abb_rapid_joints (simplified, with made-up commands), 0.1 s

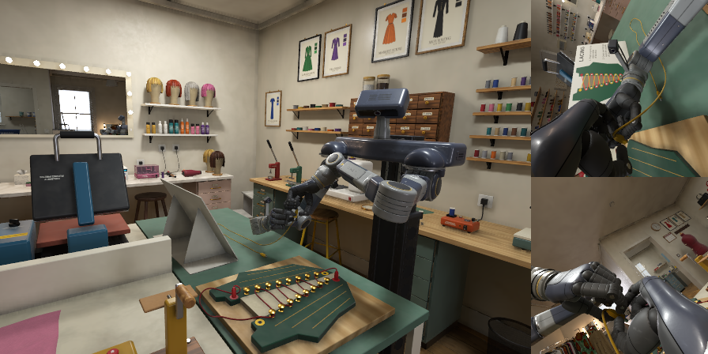R joints 50 30 -67 81 141 -73 -24, 417 -31 1073, -54 83 13, 76 42 49, 0, tips 17 36 106, 18 56 109, 7 45 62, -10 43 56, -22 41 51. L joints 15 90 -77 116 51 -87 26, 424 -36 1074, 45 24 -86, -48 88 -1, 11, tips 17 -28 106, 17 -65 108, 7 -43 74, -10 -41 66, -21 -39 60. Torso joints 587. Base. Camera 1050 762 1380, -52 -84 -17, -85 53 3
T_ROB_R: MoveAbsJ [49.8,30.3,-66.6,80.7,141.2,-73.1,-24.1], v10, fine, tool0;
T_ROB_R: g_MoveTo 0.0;
T_ROB_R: Set_thumb [16.6,36.5,106.4];
T_ROB_R: Set_index [18.4,55.8,109.5];
T_ROB_R: Set_middle [6.7,45.2,62.3];
T_ROB_R: Set_ring [-10.0,43.2,55.9];
T_ROB_R: Set_little [-21.7,41.5,51.3];
T_ROB_L: MoveAbsJ [14.9,89.7,-77.3,116.1,50.7,-86.5,26.5], v10, fine, tool0;
T_ROB_L: g_MoveTo 10.8;
T_ROB_L: Set_thumb [17.2,-28.5,106.3];
T_ROB_L: Set_index [17.4,-65.2,107.7];
T_ROB_L: Set_middle [6.6,-43.3,73.7];
T_ROB_L: Set_ring [-9.9,-40.6,65.8];
T_ROB_L: Set_little [-21.2,-38.8,59.7];
Set_torso [587.2];
Set_base [0.0,0.0,0.0];

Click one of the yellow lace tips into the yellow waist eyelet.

T_ROB_R: Set_thumb [21.0,59.8,91.3];
T_ROB_R: Set_index [24.1,34.2,92.1];
T_ROB_R: Set_middle [6.8,44.4,62.8];
T_ROB_R: Set_ring [-10.2,43.5,55.7];
T_ROB_R: Set_little [-21.2,41.5,51.3];
T_ROB_L: MoveAbsJ [14.8,89.6,-77.4,116.1,50.6,-86.4,26.5], v10, fine, tool0;
T_ROB_L: g_MoveTo 9.6;
T_ROB_L: Set_thumb [17.2,-30.5,106.3];
T_ROB_L: Set_index [17.3,-62.6,107.7];
T_ROB_L: Set_middle [6.6,-43.3,73.8];
T_ROB_L: Set_little [-20.9,-38.7,59.8];
